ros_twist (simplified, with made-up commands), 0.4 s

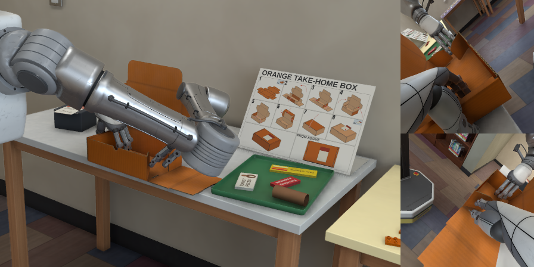R 576 -238 796, 1 -15 -99, -13 98 -15, 39, tips 30 105 101, 29 154 106, 4 166 110, -19 157 105. L 611 86 781, 7 6 -100, -1 100 6, 63, tips 12 -10 134, 25 -88 135, 6 -91 136, -12 -92 132. Base. Camera -625 -1091 1394, 79 53 -31, 57 -82 4

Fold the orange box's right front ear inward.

right_twist: {linear: {x: 0.001, y: 0.033, z: -0.003}, angular: {x: 0.01, y: 0.00, z: 0.18}}
right_gripper: {position: 0.039}
right_thumb: {thumb_x: 0.000, thumb_y: 0.000, thumb_z: 0.000}
right_index: {index_x: 0.002, index_y: 0.004, index_z: -0.005}
right_middle: {middle_x: 0.000, middle_y: 0.000, middle_z: 0.000}
right_ring: {ring_x: 0.000, ring_y: 0.000, ring_z: 0.000}
left_twist: {linear: {x: 0.000, y: 0.002, z: 0.000}, angular: {x: 0.00, y: 0.00, z: 0.00}}
left_gripper: {position: 0.063}
left_thumb: {thumb_x: 0.000, thumb_y: 0.000, thumb_z: 0.000}
left_index: {index_x: 0.000, index_y: -0.006, index_z: -0.001}
left_middle: {middle_x: 0.000, middle_y: 0.000, middle_z: 0.000}
left_ring: {ring_x: 0.000, ring_y: 0.000, ring_z: 0.000}
cmd_vel: {linear: {x: 0.000, y: 0.000}, angular: {z: 0.000}}
